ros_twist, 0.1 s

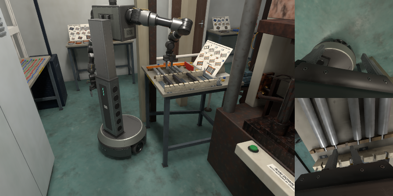R 311 -412 954, 0 0 -100, 82 -57 0, 36. L -20 385 562, 0 0 -100, 98 17 0, 110. Base. Camera -1109 -1338 1549, 67 57 -48, 64 -77 -2

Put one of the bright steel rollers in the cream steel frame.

right_twist: {linear: {x: -0.011, y: 0.237, z: -0.001}, angular: {x: 0.00, y: 0.00, z: 0.00}}
right_gripper: {position: 0.036}
left_twist: {linear: {x: 0.000, y: 0.000, z: 0.000}, angular: {x: 0.00, y: 0.00, z: 0.00}}
left_gripper: {position: 0.110}
cmd_vel: {linear: {x: 0.000, y: 0.000}, angular: {z: 0.00}}
